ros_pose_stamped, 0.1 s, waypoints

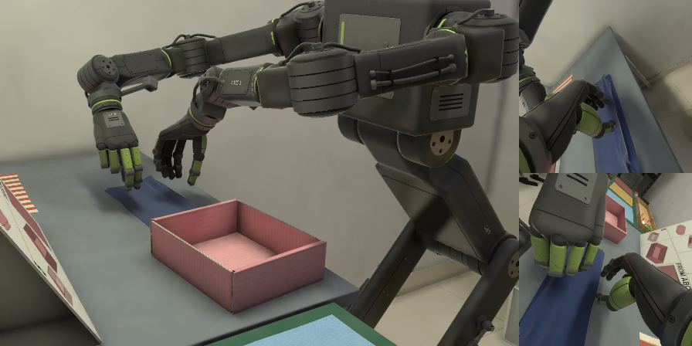R 491 -231 60, -7 3 -100, 12 99 2, 36, tips 14 22 124, 23 72 126, 6 73 125, -10 40 66, -22 39 59. L 383 -206 60, 12 1 -99, -17 98 -1, 36, tips 15 -22 124, 21 -72 125, 4 -73 126, -12 -73 122, -28 -75 109. Base. Camera 888 835 438, -53 -79 -31, -84 54 3
right_pose: {position: {x: 0.4907, y: -0.2313, z: 0.0597}, orientation: {x: -0.061, y: -0.997, z: -0.014, w: 0.035}}
right_gripper: {position: 0.0357}
right_thumb: {thumb_x: 0.0145, thumb_y: 0.0218, thumb_z: 0.1245}
right_index: {index_x: 0.0234, index_y: 0.0724, index_z: 0.1257}
right_middle: {middle_x: 0.0059, middle_y: 0.0726, middle_z: 0.1255}
right_ring: {ring_x: -0.0096, ring_y: 0.0404, ring_z: 0.0661}
right_little: {little_x: -0.0216, little_y: 0.0393, little_z: 0.0595}
left_pose: {position: {x: 0.3834, y: -0.2057, z: 0.0596}, orientation: {x: -0.087, y: 0.994, z: 0.002, w: 0.063}}
left_gripper: {position: 0.0358}
left_thumb: {thumb_x: 0.0150, thumb_y: -0.0215, thumb_z: 0.1244}
left_index: {index_x: 0.0209, index_y: -0.0721, index_z: 0.1254}
left_middle: {middle_x: 0.0041, middle_y: -0.0726, middle_z: 0.1257}
left_ring: {ring_x: -0.0121, ring_y: -0.0729, ring_z: 0.1219}
left_little: {little_x: -0.0277, little_y: -0.0745, little_z: 0.1094}
base: {forward: 0.0000, left: 0.0000, turn_left: 0.000}

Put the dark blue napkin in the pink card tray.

right_pose: {position: {x: 0.4857, y: -0.2239, z: 0.0566}, orientation: {x: -0.024, y: -0.999, z: -0.011, w: 0.034}}
right_gripper: {position: 0.0361}
right_thumb: {thumb_x: 0.0146, thumb_y: 0.0215, thumb_z: 0.1245}
right_index: {index_x: 0.0234, index_y: 0.0726, index_z: 0.1257}
right_middle: {middle_x: 0.0059, middle_y: 0.0728, middle_z: 0.1255}
right_ring: {ring_x: -0.0097, ring_y: 0.0404, ring_z: 0.0654}
right_little: {little_x: -0.0210, little_y: 0.0386, little_z: 0.0593}
left_pose: {position: {x: 0.3886, y: -0.2139, z: 0.0576}, orientation: {x: -0.051, y: 0.996, z: 0.000, w: 0.070}}
left_thumb: {thumb_x: 0.0151, thumb_y: -0.0210, thumb_z: 0.1244}
left_ring: {ring_x: -0.0121, ring_y: -0.0730, ring_z: 0.1218}
left_little: {little_x: -0.0277, little_y: -0.0747, little_z: 0.1094}
base: {forward: -0.0007, left: 0.0000, turn_left: 0.000}
